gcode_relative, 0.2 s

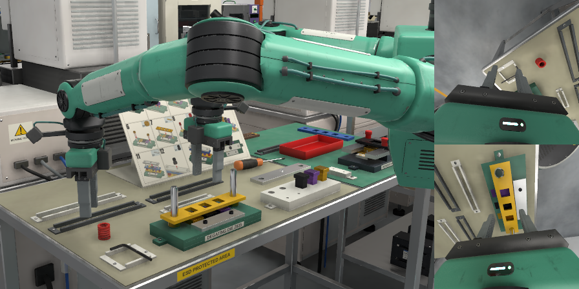R 529 85 127, 1 1 -100, -86 50 0, 56. L 688 331 122, -1 1 -100, 26 -97 -1, 41. Base. Camera 181 1216 522, 27 -93 -27, -96 -28 1

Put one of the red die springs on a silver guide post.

T1 G91 G1 X-5.3 Y-22.2 Z29.3 A0.0 B0.0 C0.0 S62.7
T2 G91 G1 X12.9 Y-43.3 Z-20.0 A-0.3 B-0.3 C2.9 S41.3
